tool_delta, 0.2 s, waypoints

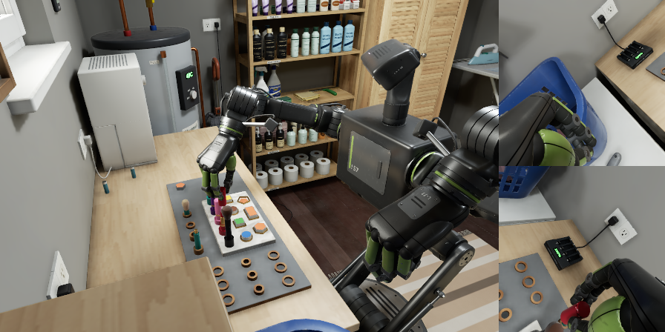R -82 459 688, 0 100 0, -65 0 -76, 12, tips 15 34 124, 24 60 126, 7 61 125, -10 42 56, -22 41 51. L 183 370 344, 0 100 -1, 97 0 23, 0, tips 15 -41 123, 24 -49 125, 6 -50 125, -10 -41 61, -22 -40 55. Camera 674, -2 49 87, 100 3 0

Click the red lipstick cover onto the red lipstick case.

R454456523502501502488t502517494i498491497m500492496r500500500l501500500 L500500500500499501500t501498499i499501499m500501499r500500500l500499500
